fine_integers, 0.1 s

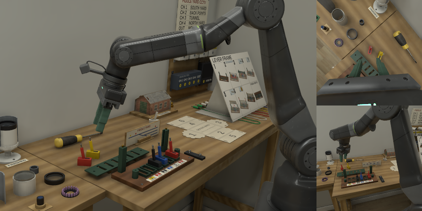R 622 227 132, 24 13 -96, 64 -76 5, 42. Base. Camera 104 1080 486, 36 -89 -28, -92 -39 8
62161,22658,13232,-28802,-10632,-4203,4177,0,0,0

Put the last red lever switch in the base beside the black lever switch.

62644,22891,12216,-29399,-8235,-4746,4176,-1,13,0
